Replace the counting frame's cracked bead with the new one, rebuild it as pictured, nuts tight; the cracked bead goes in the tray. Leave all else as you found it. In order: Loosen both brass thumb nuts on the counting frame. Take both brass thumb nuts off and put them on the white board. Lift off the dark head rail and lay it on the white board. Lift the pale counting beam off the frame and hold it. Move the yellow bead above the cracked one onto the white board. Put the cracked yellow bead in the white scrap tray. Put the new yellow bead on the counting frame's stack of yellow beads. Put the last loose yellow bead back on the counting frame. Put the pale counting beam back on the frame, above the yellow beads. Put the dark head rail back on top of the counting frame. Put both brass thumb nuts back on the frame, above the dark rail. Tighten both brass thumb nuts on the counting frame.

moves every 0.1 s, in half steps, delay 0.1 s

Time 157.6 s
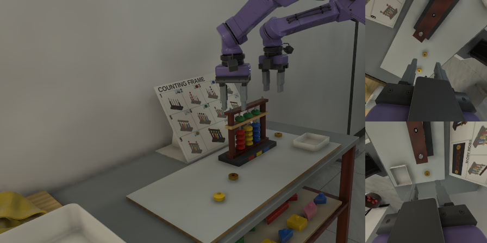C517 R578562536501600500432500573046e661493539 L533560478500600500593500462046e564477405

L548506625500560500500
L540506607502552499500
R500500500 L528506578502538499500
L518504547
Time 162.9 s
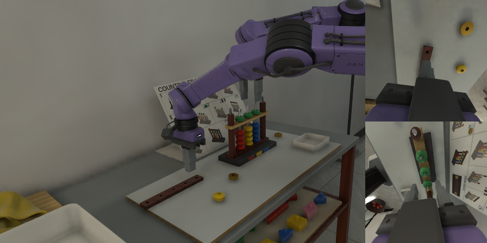C517 R553563513501600500432500574046e636501517 L496601460500600500567499426000e550512405

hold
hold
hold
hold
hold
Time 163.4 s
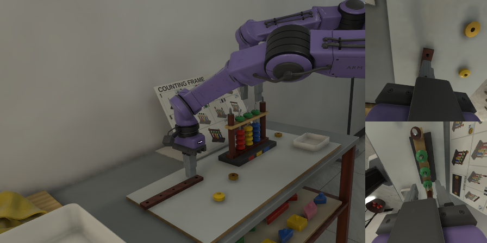C517 R553563513501600500432500574046e636501517 L496605461500600500567500426000e550515406

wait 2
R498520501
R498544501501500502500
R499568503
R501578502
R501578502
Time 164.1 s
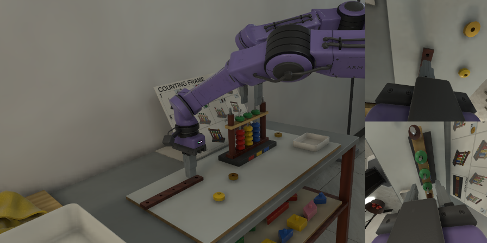C517 R552568513500600500432500574046e636503518 L496605461500600500567500426000e550515406

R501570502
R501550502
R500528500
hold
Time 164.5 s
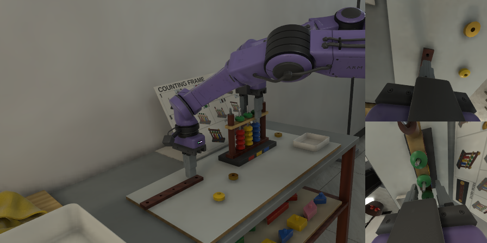C517 R553579513500600500432500574046e635507518 L496605461500600500567500426000e550515406

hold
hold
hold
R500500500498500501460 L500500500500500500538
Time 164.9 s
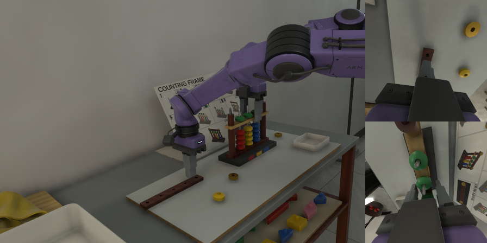C517 R553581513500600500432500574046e635508518 L496605461500600500567500426000e550515406

R501500502498500501460
R501500502500500500471
hold
L501500502
Le507486514
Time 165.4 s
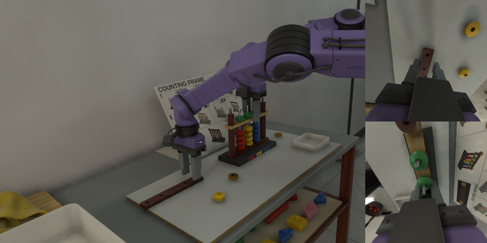C517 R553581513500600500432500573027e635508518 L496605461500600500567500426038e550515406

Le511478528
Le515472537
Le520470543
L500498500e522472547
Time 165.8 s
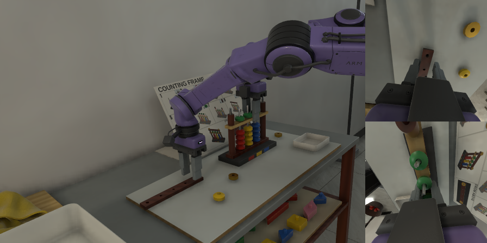C517 R553581513500600500432500573027e635508518 L496605461500600500567500426038e551512409

Le524476551
Le525482552
Le527486549
Le526492550
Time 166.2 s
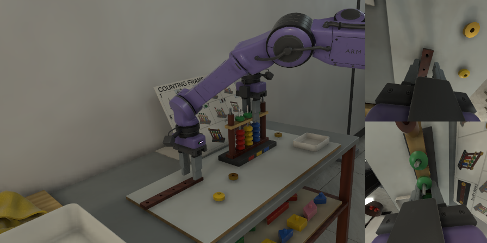C517 R553581513500600500432500573027e635508518 L496605461500600500567500426038e554508417

Le527496547
R500490500 L498484501
R500474500 L498460501
R500450500e509482505 L503428501
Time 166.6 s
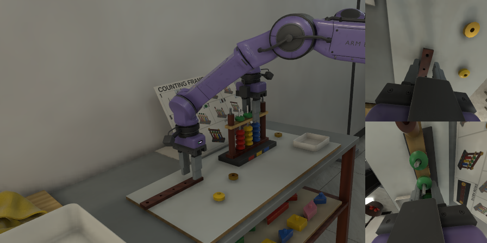C517 R553581513500600500432500573027e635508518 L496605461500600500568500426038e558507424

R500430500 L513400499
R500418500 L536394501505488497500e533404491
R500412500 L566408504514468493500
R503414501 L598432507525446488500
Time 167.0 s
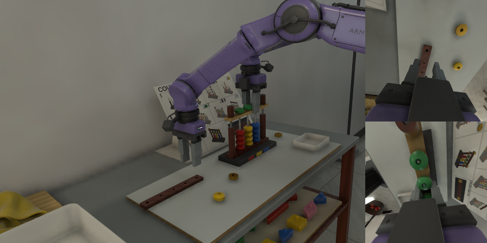C517 R553572513500600500432500573027e636504519 L497592461500600501568501427038e561497423

R504422505 L623450508533430485500
R512440512 L638462510536424483500
R523458520 L644468514538422482500
R540476534 L641472522538422482500
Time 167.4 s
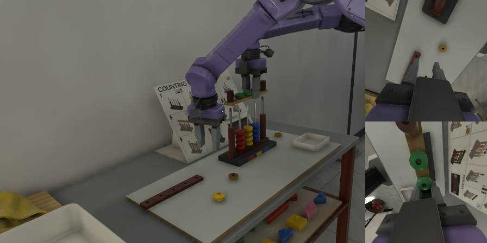C517 R553560514500600500432500574027e637499518 L513583462503599516587505452038e570479418

R557488551 L633474534538422482500
R574494567e570474573 L620478554538420487500e547442460
R585498577 L609480577537420494500
R593498584 L594484595533420500500
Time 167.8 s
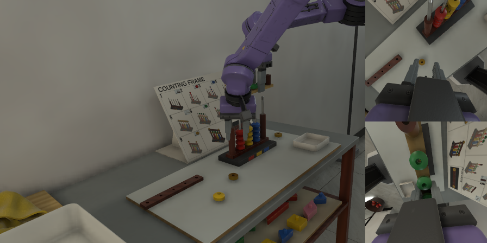C517 R560557520500600501432499574027e644494525 L534578467500593537600503493038e578466410

R596500587 L576488615529422506500
R596500587e595492566 L561492626527424510500
R596500587 L550496634527428510500e529520575
R594500586 L544498627525434510500e530528583
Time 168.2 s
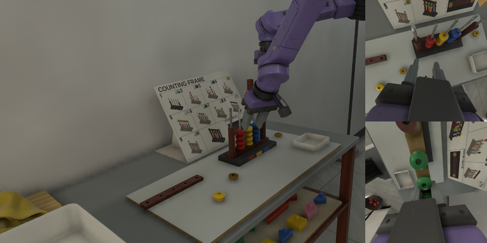C517 R575557533499600501432499574027e658491537 L547576483479585548594503535038e584463413

R590500584 L539498610521444508500e532530578
R578500572 L528498582516458506500e532526562
R564500556 L518498551511474504500
R545498539
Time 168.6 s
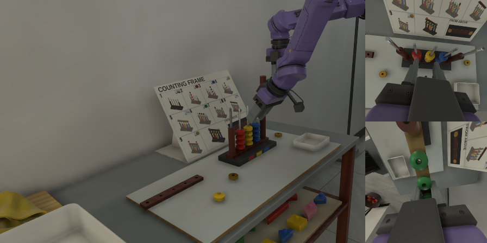C517 R589557546499600500432499574027e672492544 L553576501460578547577501564038e590467425

R526500523
hold
R504500505
hold
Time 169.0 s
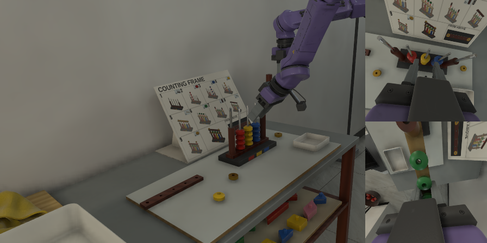C517 R594557551500600500432500574027e678493546 L554576504456577547573500568038e591468428

hold
R500498500
hold
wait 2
L491514509
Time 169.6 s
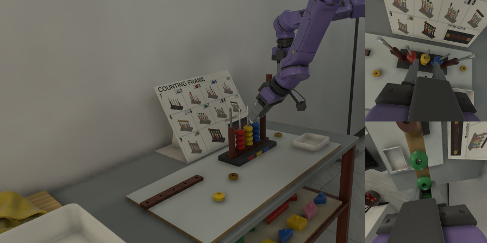C517 R595557552500600500432500574027e678493546 L554576504456577547574500568038e591468428

L484528517
L474542525
L471550532
L471550532
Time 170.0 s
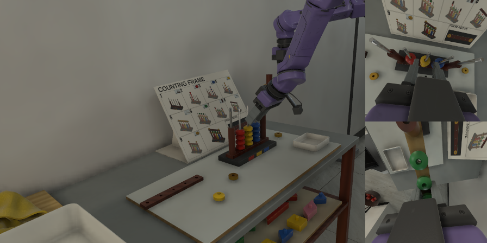C517 R595557552500600500432500574027e678492546 L551580507456577547573500568038e589471430

L473546528
L481530520
hold
hold
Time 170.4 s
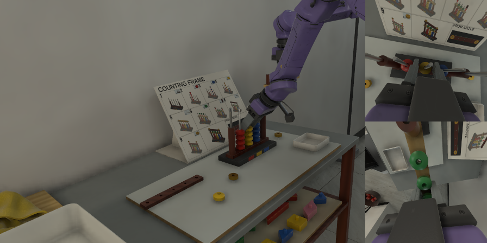C517 R595557552500600500432500574027e678492546 L547587511456577547573500568038e586478435

hold
hold
L500500500502500499462
hold
hold
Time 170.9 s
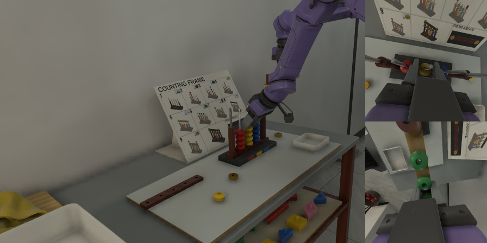C517 R595557552500600500432500574027e678493546 L547587511456577547574500568031e585479435

hold
L502488499
L500464500
L500434500e519460475
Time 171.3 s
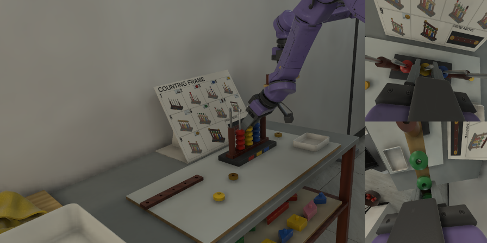C517 R595557552500600500432500574027e678493546 L547587511457577548574500568031e585479435

L500410500e523448465
L500396500e518444454
L500390500
L501394497
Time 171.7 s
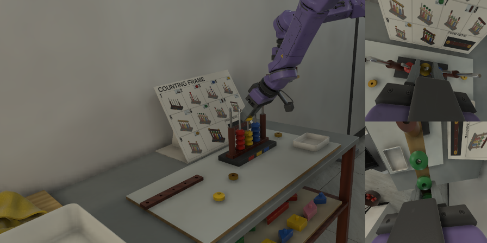C517 R595557552500600500432500574027e678492546 L547576511456576548573500568031e588472430

L506406495
L516430483
L532460465
L545496450e548466480
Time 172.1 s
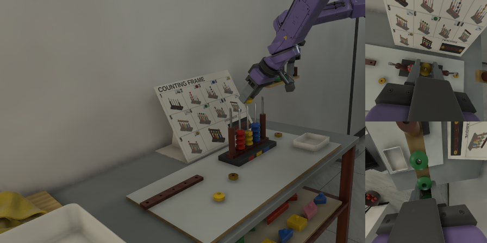C517 R595557552500600500432500574027e678492546 L547560511457576548574500568031e588465421

L550530446e556476502
L545566450e528498518
L535598461e485524529
L528622469e445550537
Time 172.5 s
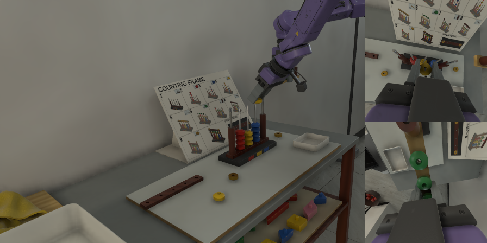C517 R595557552500600500432500574027e678492546 L554562503456576548574500568031e595461420

L524632476e427568541
L523634478e423580543
L525636477e429590547
L523626478e440590546
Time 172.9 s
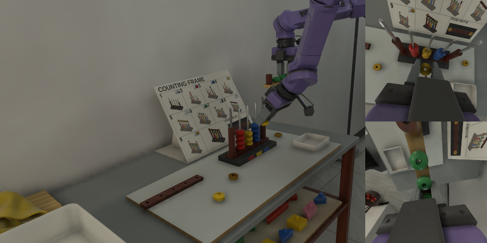C517 R594557552500600500432500574027e678492547 L558582499457577547573500568031e586470426

L520610482e454582539
L516580486e469562528
L509546491
L505520496
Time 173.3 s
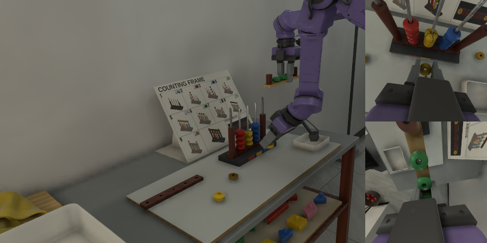C517 R595557552500600500432500574027e678493546 L561600496457577547573500568031e578483432

hold
hold
hold
hold
hold
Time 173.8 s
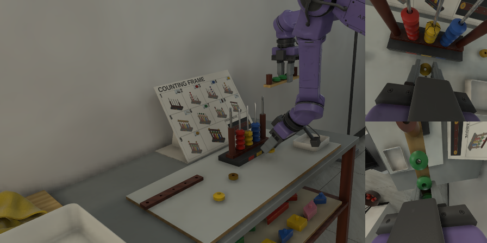C517 R595557552500600500432500574027e678493546 L562602495457577548574500568031e577485433

L500510500
L500522500
L499534498
L499536498
L499528498
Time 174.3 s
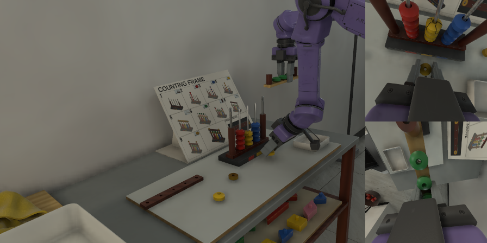C517 R595557552500600500432500574027e678493546 L562606495457577547574500568031e576487434

hold
hold
hold
hold
hold
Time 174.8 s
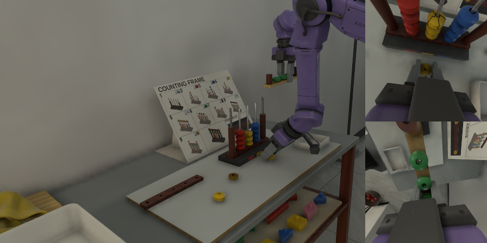C517 R595557552500600500432500574027e678492546 L561608495456576548573500568031e575490435

L502500499500500500514
L502500499500500500507
hold
hold
L502498499
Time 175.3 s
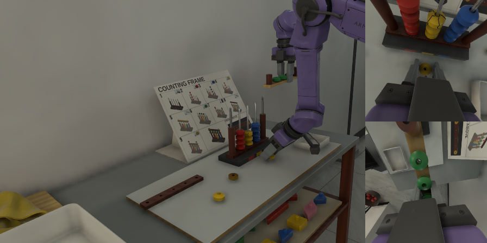C517 R595557552500600500432500574027e678493546 L562608495456576548573500568038e575490435

L506484493
L510466489
L510444489
L505428496
L490414511
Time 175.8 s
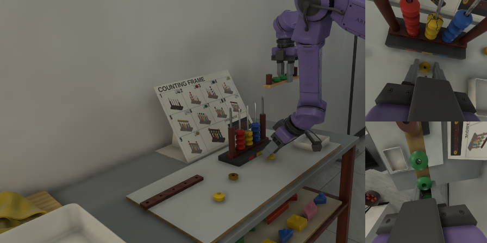C517 R595557552500600500432500574027e678493546 L563604494457576548574500568038e576486434

L475408527
L462408542
L453416551
L455434550
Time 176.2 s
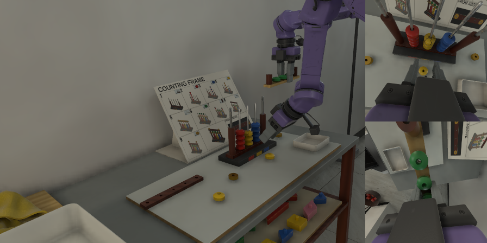C517 R595557552500600500432500574027e678493546 L560591497456576548573500568038e581476429

L463452544e527484505
L474472530498500501500e517492508
L484484518e509498505
Le505500502
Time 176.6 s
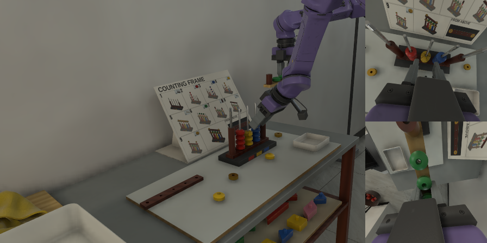C517 R595557552500600500432500574027e678492546 L554582504456577547574500568038e586472429

hold
hold
hold
hold
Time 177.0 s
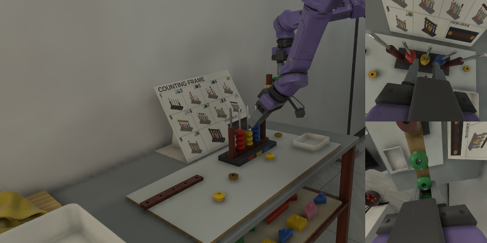C517 R595557552500600500432500574027e678493546 L553581505456577547573501568038e587472429

hold
hold
hold
hold
L499500498
L499502498
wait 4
L493512508
L485524516
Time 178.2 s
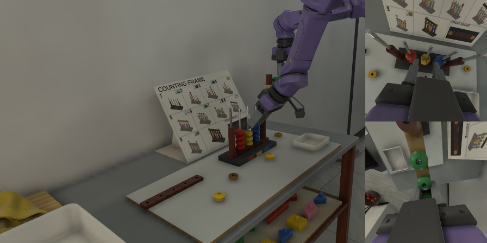C517 R595557552500600500432500574027e678493546 L553582505456577547573501568038e586472429

L478538524
L473546528502500499500
L473546528
L474542525
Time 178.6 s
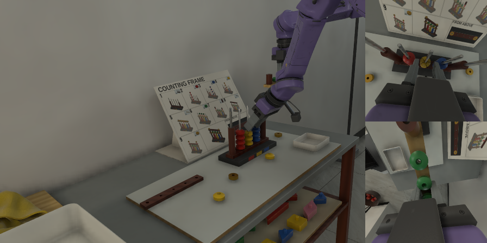C517 R595557552500600500432500574027e678493546 L550586508456577547573500568038e584477432

L484528517
hold
L497504504
hold
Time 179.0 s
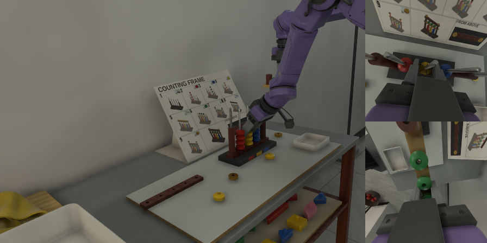C517 R595557552500600500432500574027e678493546 L547592511457577547573500568038e582483435

hold
hold
L500500500500500500462
hold
hold
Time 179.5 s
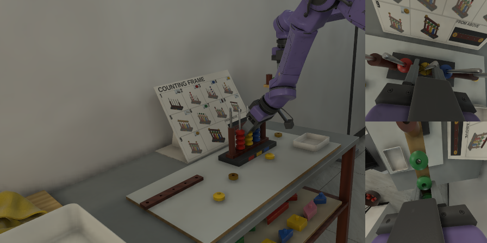C517 R595557552500600500432500574027e678493546 L547592511456576547573500568031e581483435

hold
L500486500
L500458500
L500426500
L500400500e541434470
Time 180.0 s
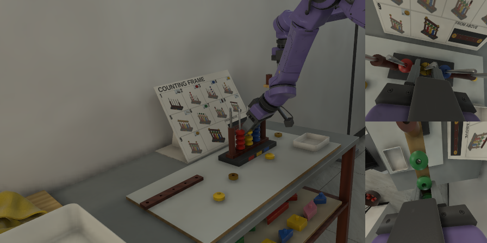C517 R594557552500600500432500574027e678493546 L547589511456576547574500568031e582482435

L501386497e533432458
L501380497e520436444
L504384498e509444438
L506390499e499454436
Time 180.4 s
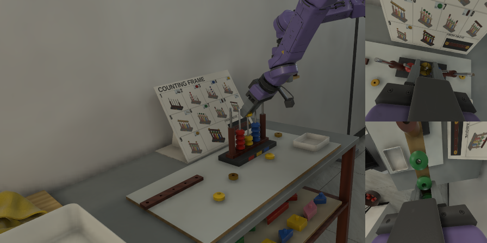C517 R595557552500600500432500574027e678492546 L547572511456576547573500568031e588471429

L522410499e505462449
L547440498
L581478497
L608510500500502500500
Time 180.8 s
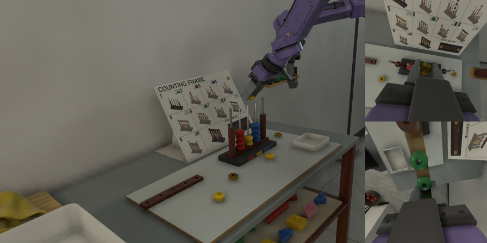C517 R595557552500600500432500574027e678492546 L551559511457576548573500568031e589465421

L624542506500508500500e551496529
L627568511500516500500e520516537
L622590515500522500500e498534547
L617602518500526500500e476550553
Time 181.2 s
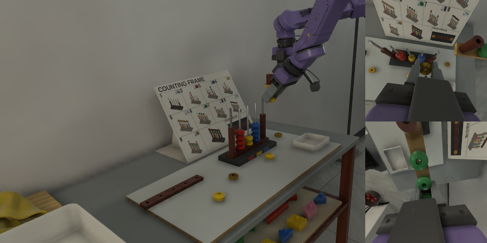C517 R595557552500600500432500574027e678492546 L569565512458576549576500565031e597463424

L615606519499528498500e466564558
L616606521501528497500e457576560
L616606521502528499500e451590561
L614606521502526499500e449606560
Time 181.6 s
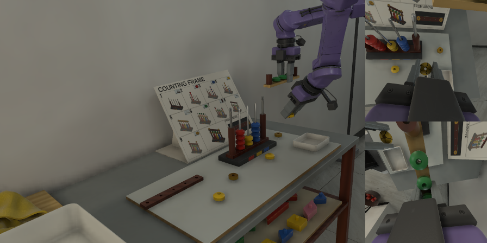C517 R595557552500600500432500574027e678492546 L587581515466577554585500553031e593472433

L608598518502526499500e448614553
L594586516502522499500e454610544
L570564511502516499500e465588530
L543538506500510500500e477560517
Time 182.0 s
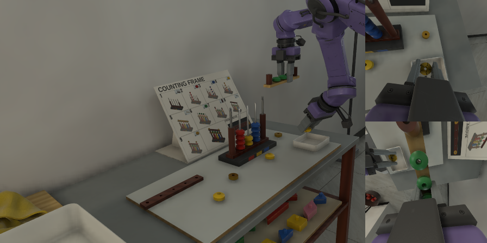C517 R595557552500600500432500574027e678492546 L603596518473577559591500542031e585488442

Le487528506
L506506499500502500500
hold
hold
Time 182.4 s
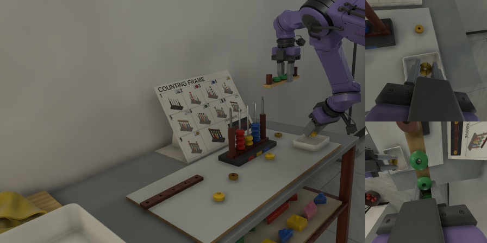C517 R595557552500600500432500574027e678492546 L607600518475577559592500539031e583495444

hold
L500510500
L500518500e494522505
L500528500e487534506
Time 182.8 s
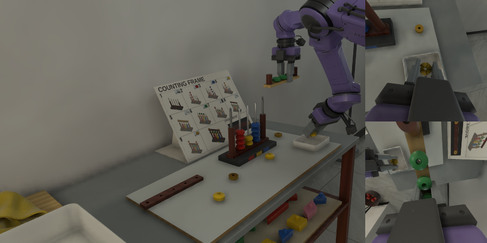C517 R595557552500600500432500574027e678492546 L607600518475576560592500539031e582495444

L500532500e485538505
L500532500e486536504
L500530500
hold
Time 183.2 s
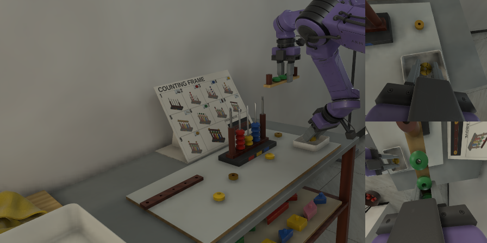C517 R595557552500600500432500574027e678492547 L607605518475577559592500539031e581501445

L500512500
L500504500
hold
hold
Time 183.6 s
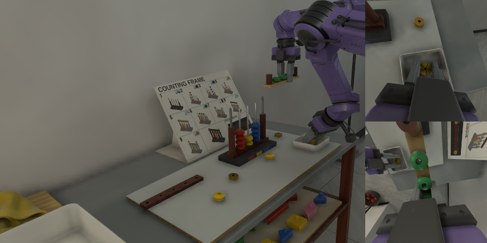C517 R595557552500600500432500574027e678492546 L607607518475576560592500539031e580503445

L499500498500500500515
hold
hold
hold
L502496499
